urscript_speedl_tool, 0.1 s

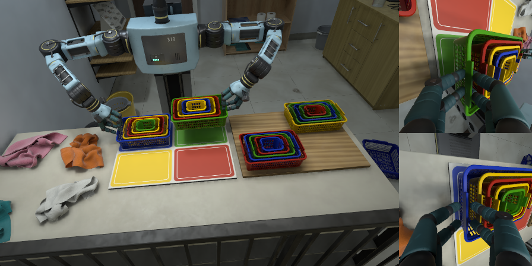R -420 725 805, 42 91 3, 90 -42 7, 16, tips 19 -16 131, 19 16 131, -19 16 131, -19 -16 131. L 82 653 842, -60 80 -3, -80 -60 -6, 0, tips 19 7 130, 19 -6 130, -19 -6 130, -19 7 131. Base. Camera 806, -4 70 72, 100 5 0

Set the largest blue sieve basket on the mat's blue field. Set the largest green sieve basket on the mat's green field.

speedl(in_tool([0.000, 0.076, -0.107, 0.00, 0.00, 0.00]), a=5) # right
rq_move(232) # right
set_thumb([0.000, 0.009, -0.010]) # right
set_index([0.000, -0.021, -0.010]) # right
set_middle([0.000, -0.020, -0.010]) # right
set_ring([0.000, 0.019, -0.009]) # right
speedl(in_tool([0.000, 0.000, 0.000, 0.00, 0.00, 0.00]), a=5) # left
rq_move(255) # left
set_thumb([0.000, 0.000, 0.000]) # left
set_index([0.000, 0.000, 0.000]) # left
set_middle([0.000, 0.000, 0.000]) # left
set_ring([0.000, 0.000, 0.000]) # left
set_base([0.000, 0.000, 0.00])
